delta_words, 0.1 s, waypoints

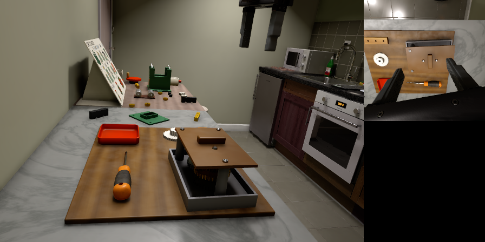R 161 4 571, 0 100 0, 39 0 -92, 76. Camera 334, 3 32 95, 100 -9 0

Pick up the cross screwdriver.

R left 30 down 20 near 10 cw 11 close 24
